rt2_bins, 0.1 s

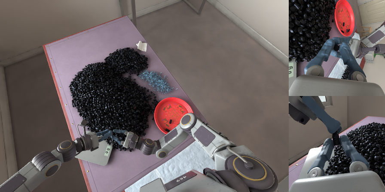R 316 98 933, 67 74 5, 72 -67 16, 12. L 331 122 958, 12 -82 -56, -59 -51 62, 11. Base. Camera 213 -22 1572, 35 -15 -93, -39 -92 0

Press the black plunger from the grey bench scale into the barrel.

0 128 128 128 128 128 128 255 128 128 128 128 128 128 254 128 128 128
